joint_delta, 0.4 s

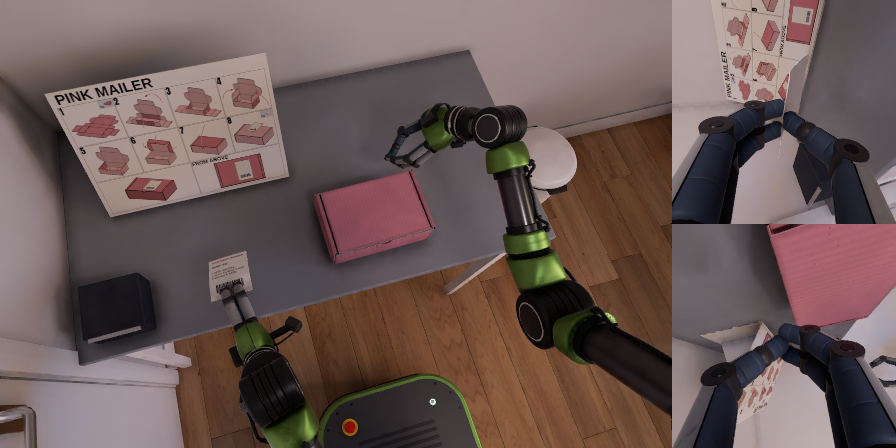R joints -1 27 85 29 -68 -155, 688 -67 906, 0 69 -72, -99 11 10, 0, tips 0 -5 144, 12 4 146, -12 3 146. L joints 15 -22 140 1 -86 -4, 477 315 937, 93 19 -30, -30 -3 -95, 0, tips 0 6 144, 12 -7 146, -12 -6 146. Torso joints 563. Base. Camera 269 222 1770, 32 -14 -94, -27 -96 5

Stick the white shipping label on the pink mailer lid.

Rt500501500i500500500m500498499 L212558459357449744500t500488493i500510495m500511495 B500500500
